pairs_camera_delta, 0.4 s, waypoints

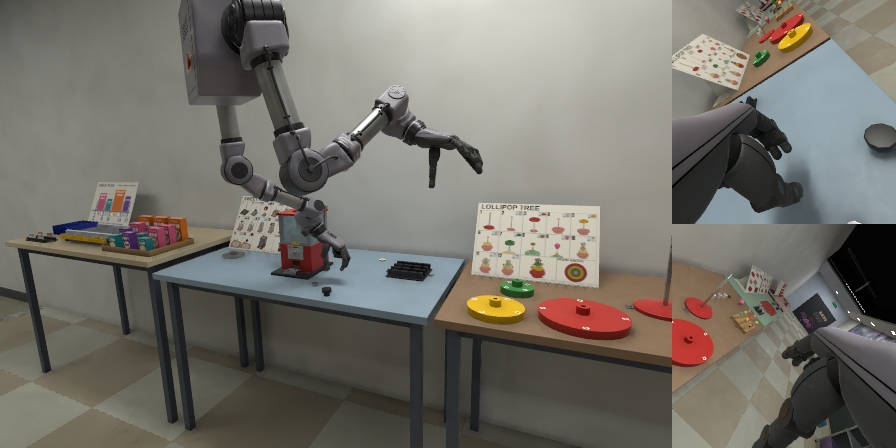R 297 -119 1002, 24 96 -14, 90 -28 -34, 96, tips 15 -12 123, 26 105 124, 5 106 125, -16 106 122, -40 102 103. L -3 162 1512, 4 98 20, -98 0 18, 38, tips 15 -20 124, 23 -73 125, 5 -74 126, -11 -40 66, -27 -38 59. Base. Camera 524, -4 -98 -20

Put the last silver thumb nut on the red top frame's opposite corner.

R: position x=+1 y=-1 z=-1 thumb thumb_x=+0 thumb_y=+0 thumb_z=+0 | L: position x=+1 y=+0 z=-1 grip=+1 thumb thumb_x=+0 thumb_y=+0 thumb_z=+0 index index_x=+0 index_y=-1 index_z=+1 middle middle_x=+0 middle_y=+0 middle_z=+0 ring ring_x=+0 ring_y=+0 ring_z=+0 little little_x=+0 little_y=+0 little_z=+0 | base forward=+11 left=-57 turn_left=+10.6
